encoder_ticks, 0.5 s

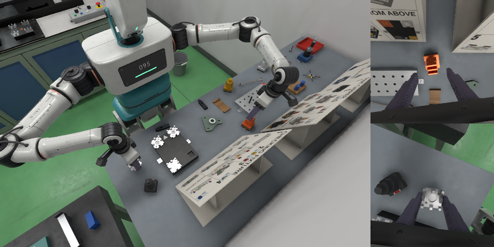R joints 87 62 -91 131 -93 88 -34, 341 -233 881, 1 0 -100, -98 -22 -1, 51. L joints 103 51 -104 78 -76 96 -145, 489 352 936, -17 -3 -99, 15 -99 0, 73. Torso joints 332. Base. Camera 720 -208 1630, -46 31 -83, 59 80 -2
3039,2753,1018,3537,986,3055,1666,51,3219,2633,867,2938,1185,3143,395,73,332,0,0,2048

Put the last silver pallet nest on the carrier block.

3104,2536,1057,3412,1069,3109,1454,40,3218,2633,866,2939,1185,3142,396,73,333,0,0,2048
